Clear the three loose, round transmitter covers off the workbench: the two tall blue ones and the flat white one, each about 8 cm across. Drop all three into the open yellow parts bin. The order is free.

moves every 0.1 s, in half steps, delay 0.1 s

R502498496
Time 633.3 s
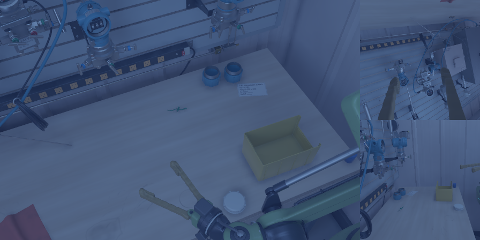C553 R476716363427507568431496427096e644645337

R505506504491504500500
R514518518477508502500
R526532534461514503500
R536548546447522504500
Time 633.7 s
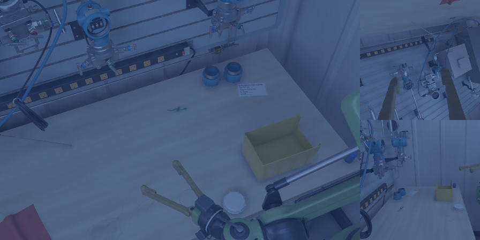C553 R478719366430514570429487431096e645645337

R545564550443526504500
R554572550443530504500
R560576546443532504500
R560578542445532503500
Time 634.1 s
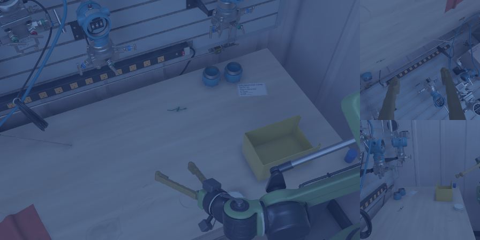C553 R488733378443542571419461458096e651645338

R562580537445534503500
R566580529445536503500
R567580521447536504500
R568578515447536504500
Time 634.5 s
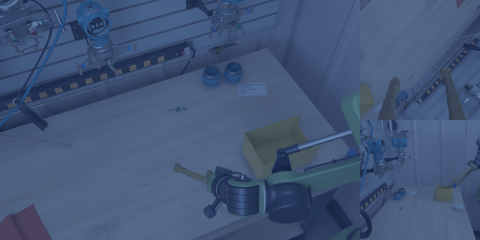C553 R501750386458567561414448497096e655645338

R566576510447538504500
R566572505447538504500
R563570499449540504500
R563566495448540506500
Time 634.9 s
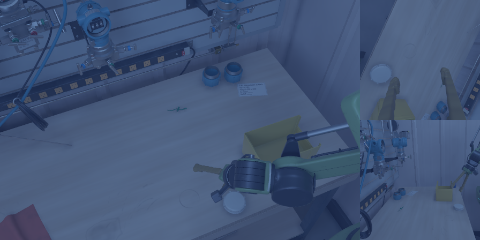C553 R515767389469586541422452540096e658645337

R559562488448540506500
R557558487448538506500
R553554488450538507500
R550552488450540507500
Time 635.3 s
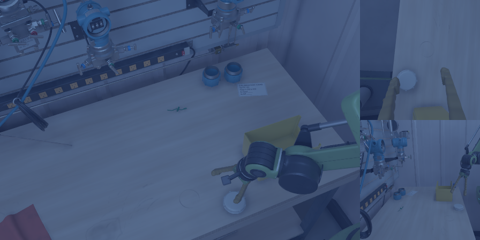C553 R528781387472595514441471576096e659645335

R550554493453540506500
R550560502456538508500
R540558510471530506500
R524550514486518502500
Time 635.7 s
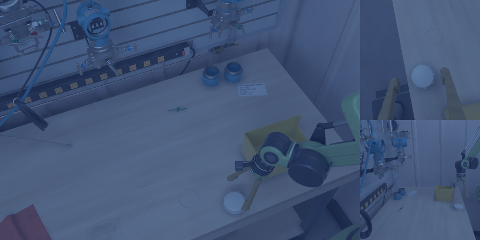C553 R538793387466593491467497594096e654645336

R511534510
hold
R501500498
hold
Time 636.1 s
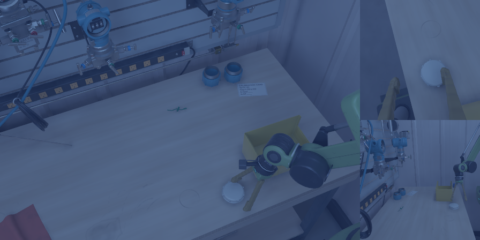C553 R540799389465593489472501596096e647645340

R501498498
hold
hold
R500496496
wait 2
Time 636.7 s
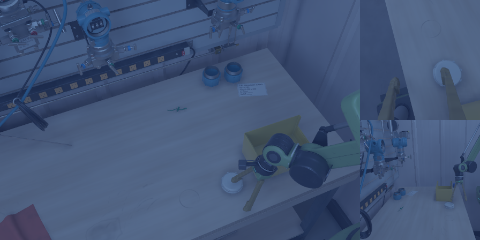C553 R540799389465593489472500596096e647645340

hold
R502498519500508500500
R502500541502518501500
R499506557502526501500
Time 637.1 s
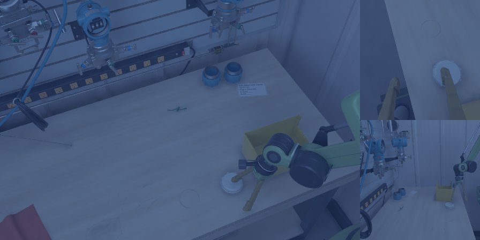C553 R540799391465593490474500596096e647645340

R497510563502530501500
R493520561502530501500
R490528548502526501500
R483536530502518501500
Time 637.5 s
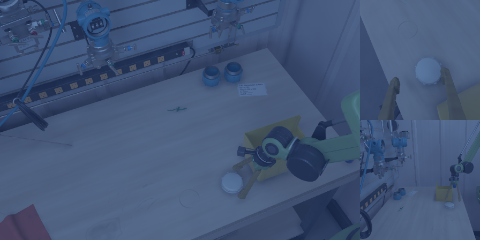C553 R540802404463593498494500600096e641646345

R483540512500510500500
R484536501
R487528498
R495514497
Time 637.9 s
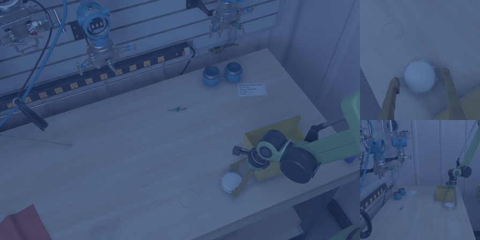C553 R536811408462593501503500600096e630648353

hold
hold
R499498497500502500474
hold
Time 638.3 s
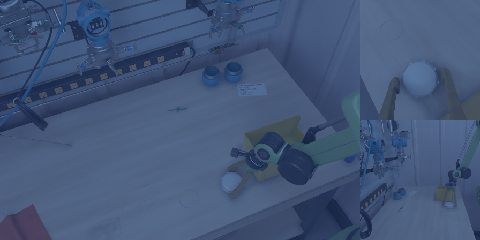C553 R535813408463593501503500600096e627648355

hold
hold
R501498498
hold
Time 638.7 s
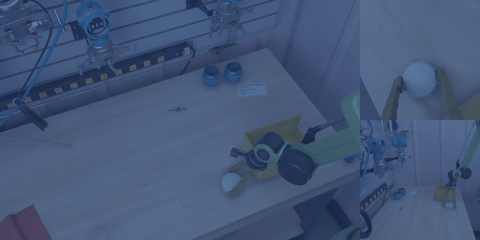C553 R535813408463593501504500600079e627648355

hold
hold
hold
hold
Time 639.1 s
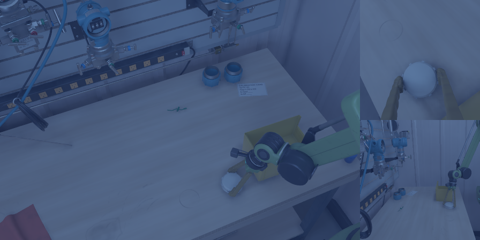C553 R535813408463593501504500600078e627648355

R501474498500502500500
R501446498500506500500
R505418498500512500500
R508402502502518501500
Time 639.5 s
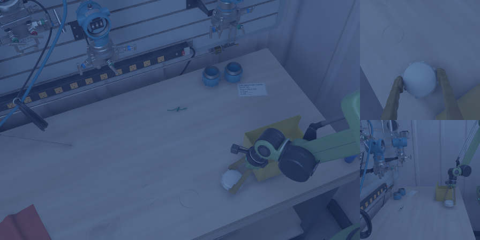C553 R536806408463593502507500600078e633647351

R514392507502520501500
R522392510502520501500
R535404519500522500500
R552420530500522500500
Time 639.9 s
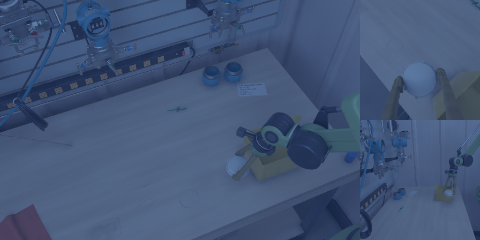C553 R539783411465593507521500598078e654645336

R571444541502522501500
R586464548503524499500
R593484551501524498500
R597496553501524498500
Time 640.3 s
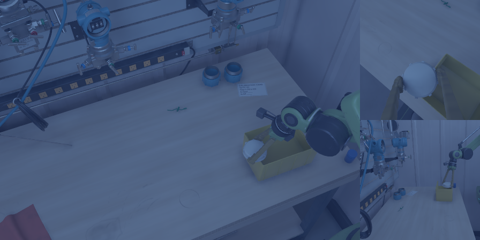C553 R555773420466593513537501593078e667647323

R596506555502524496500
R597510553502524496500
R597512553502522496500
R593510551502520496500
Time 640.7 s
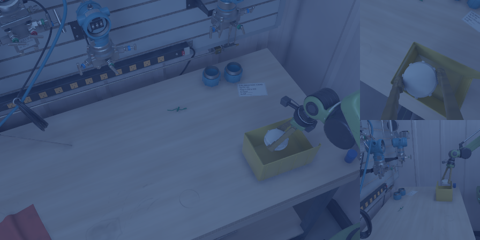C553 R575775432469593517552501586078e667648315

R579508544502516496500
R561506534502510496500
R536502517501506498500
R513500504
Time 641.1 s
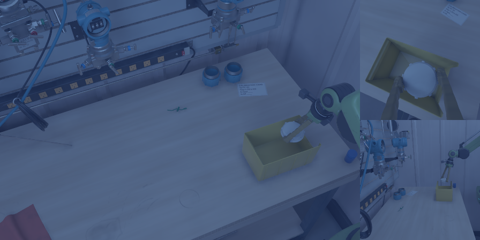C553 R590777441472594520560500580078e662648313

hold
hold
R504518500500498500500
R510542503
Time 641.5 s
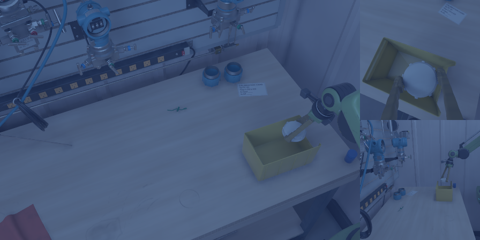C553 R591777441472594521560500580078e662648313

R508564502500498500500
R504578497
R502586496
R501584498
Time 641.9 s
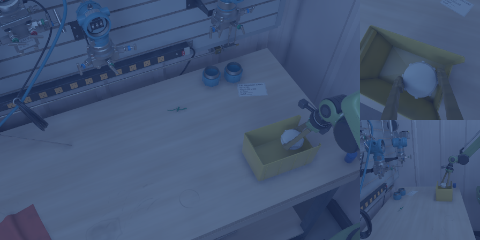C553 R592793442472594521559500581078e656646325

R502570496
R502554496
R501538498
R501528498
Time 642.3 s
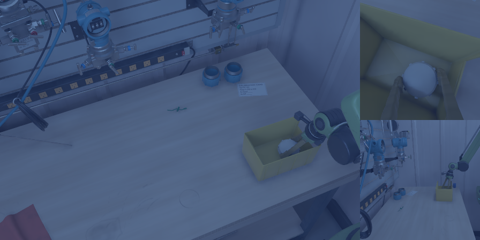C553 R592808442472594521559500581078e647645344

R501514498
hold
hold
hold
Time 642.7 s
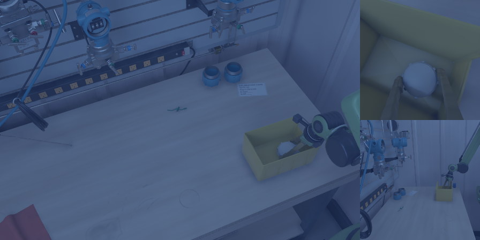C553 R592812442472594520559500581078e645646351

hold
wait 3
R501496498500500500511
hold
hold
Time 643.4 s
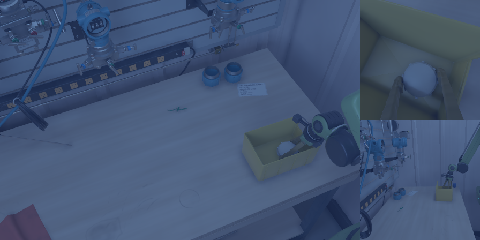C553 R592811442472594520559500581081e645646350

hold
hold
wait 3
R501470498
R501438498
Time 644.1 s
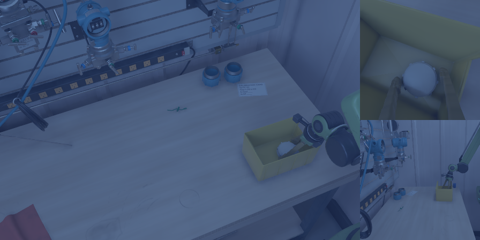C553 R592811442472594520559500581089e645646350

R502412496
R500402500
R498398504
R497400507
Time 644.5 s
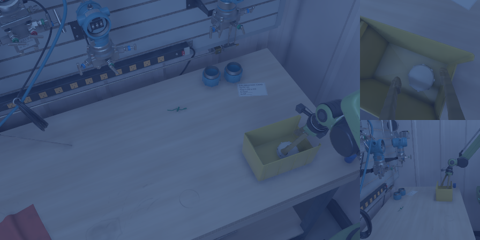C553 R592795442473594520559500581089e654645330

R490412531504500502500
R485428555504500502507
R477450580
R472466595501502503500
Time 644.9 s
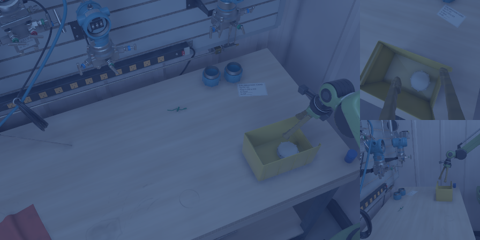C553 R590777448472594521559500581089e658647320

R470482603
R469492605504502502500
R466500603504502502500
R465506601
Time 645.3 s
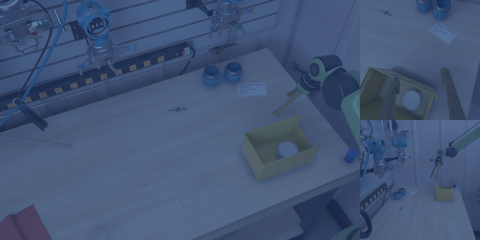C553 R584773470472594521560500580096e650645338

R467510602504502502500
R465514601
R464516598503502504500
R463520600
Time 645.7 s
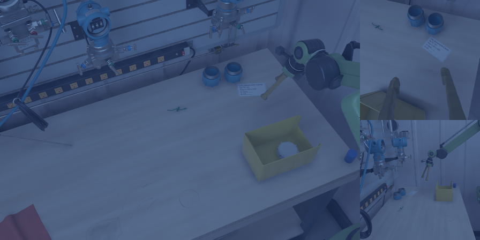C553 R576775492471593522561500580096e642647360

R464522598
R460524596504502502500
R458526593
R456530592
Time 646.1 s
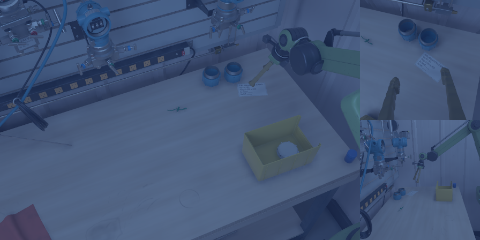C553 R567781514470593523561500579096e634653380

R452534590
R450534585504502502500
R453530566
R460524545
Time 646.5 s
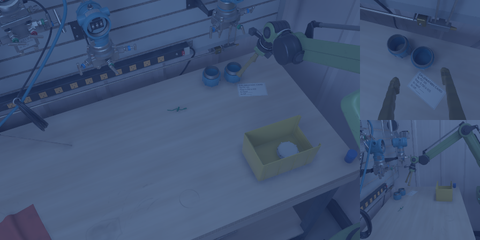C553 R557789533470592524562500578096e626663398

R475512524
hold
R501496498
hold
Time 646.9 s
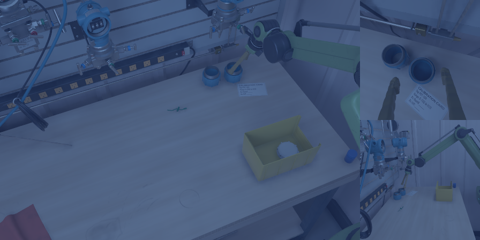C553 R551792540470592525562500578096e622668405

R501500498
R500512504499508502500
R497526512499516502500
R490544515500514500500
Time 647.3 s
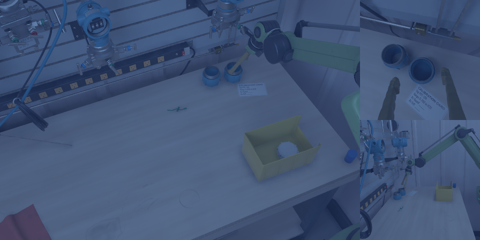C553 R551794540470592526564500577096e622669405

R486554515
R486548515500502500500
R489534510
R493516501
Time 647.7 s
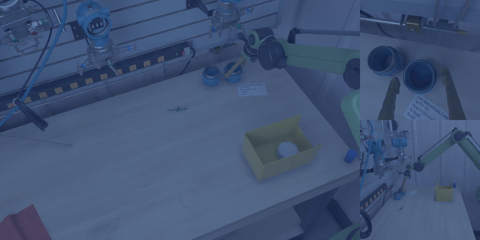C553 R549804544471592527569500573096e618674412

R497504501
R500498500
R501496498502500501474
hold
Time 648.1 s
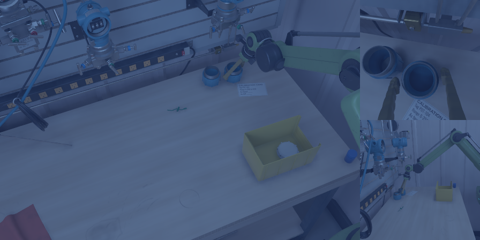C553 R548807545471592527569500572096e617676413

hold
hold
hold
hold
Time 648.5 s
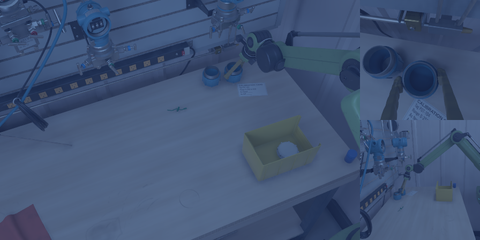C553 R548807545471592528569500572079e617676413

hold
hold
hold
hold
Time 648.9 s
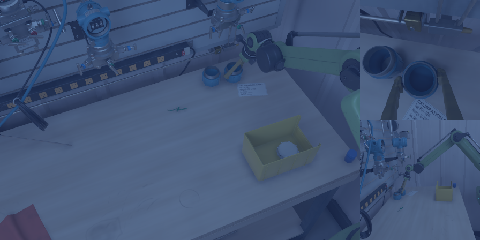C553 R548807545471592528569500572078e617676413

R503480479500498500500
R509464458498496499500
R515444432498492499500
R517434417500488500500
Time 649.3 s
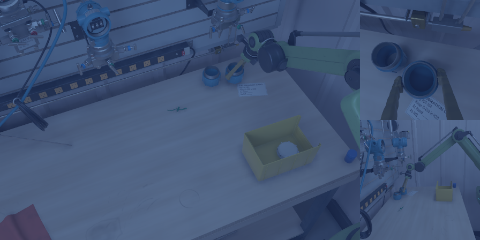C553 R549802539471592527567500574078e619672409

R517430408501486498500
R517434404499486497500
R518440402498486499500
R520444399498484499500
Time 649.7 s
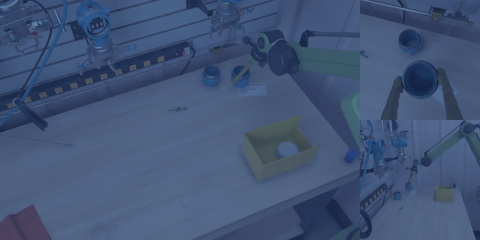C553 R552789520469592524560499580078e625660392

R521446397498484499500
R519452396498484499500
R520458394498482499500
R521460392498482499500
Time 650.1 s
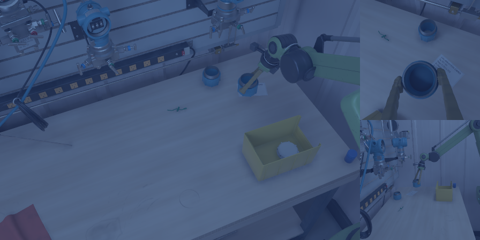C553 R557779498467592520550499587078e633651373

R521466392498484499500
R521470391499484497500
R522476389499482497500
R521480386496482498500
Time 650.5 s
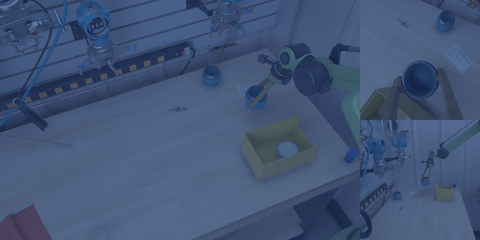C553 R561772475466593515539499592078e642646354

R523484387496484498500
R523488387498486499500
R521494386498486499500
R521496391498486499500
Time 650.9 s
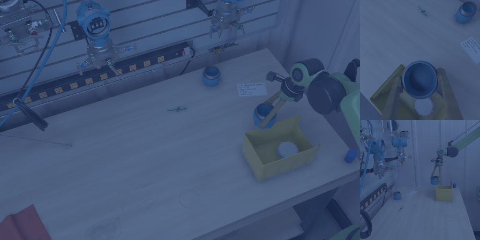C553 R566770451466593511528499596078e652645335

R517500408498490499500
R512500428498494499500
R506500461498496499500
R502498486
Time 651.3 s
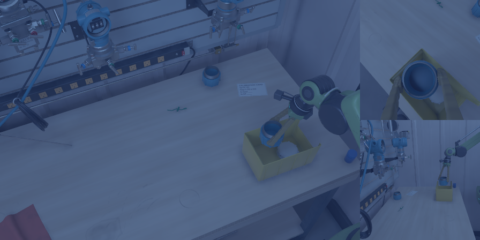C553 R569771433466594508522500598078e662647321

hold
hold
R502516496
R501542498
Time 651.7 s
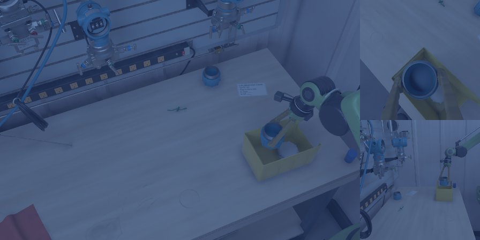C553 R569771433466594507521500598078e662647320

R500566500
R501578498500498500500
R502584496
R502582496
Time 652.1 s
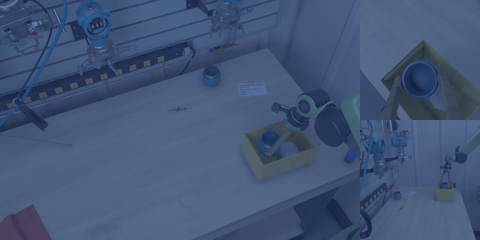C553 R569787433465594507520500598078e656646329

R502570496
R501554498
R501538498
R501526498
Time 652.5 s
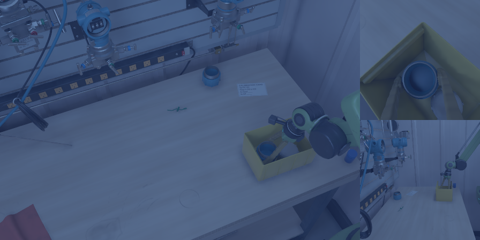C553 R569802433466594507520500598078e646645344

R502512496
hold
hold
R501496498
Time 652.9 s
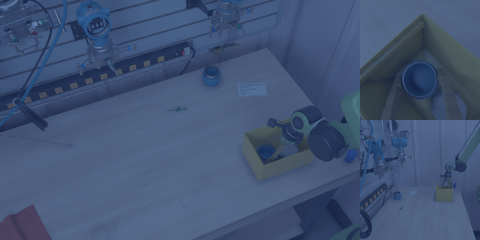C553 R569805433466594507520500598078e643646348

R501498498500500500510
hold
hold
hold
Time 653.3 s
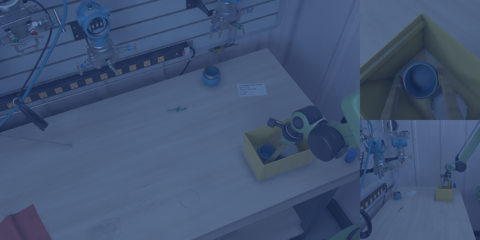C553 R569805433466594507520500598084e643646349

hold
hold
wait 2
R499470497
R499440497
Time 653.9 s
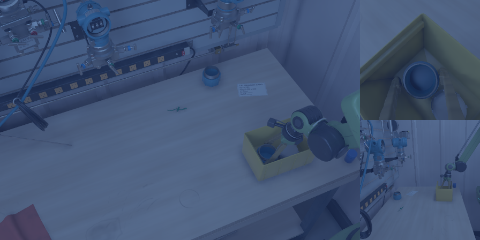C553 R569805433466594507520500598089e643646348

R502414496
R499404502502502501500
R497404512501506503500
R493412523503512504507
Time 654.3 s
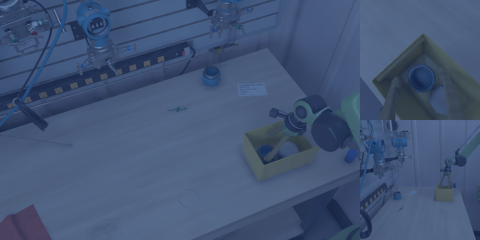C553 R569789433466594507521500598089e653645333

R483432549505516504500
R474450572504516506500
R467472591504518506500
R467488597505522504500
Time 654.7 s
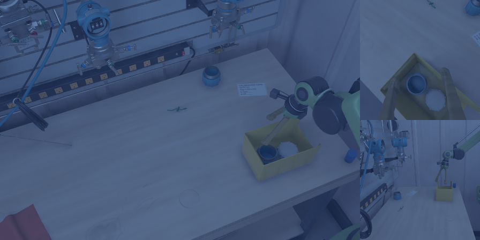C553 R566775443465593512530499595096e656646329

R467500597505522504500
R464506598504522506500
R464512598505524507500
R462516597506524505500
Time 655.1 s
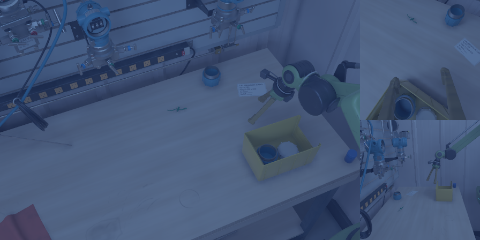C553 R558774464464591519545499589096e646645345

R461520595506524505500
R461522595505524504500
R462522593505524504500
R460524592506524505500
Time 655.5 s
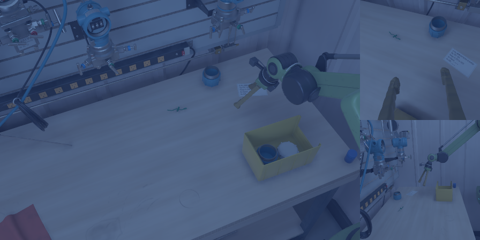C553 R550779485465589528560499580096e636648362

R458524593506522505500
R459524591505522504500
R459524591504522506500
R455524589504520506500
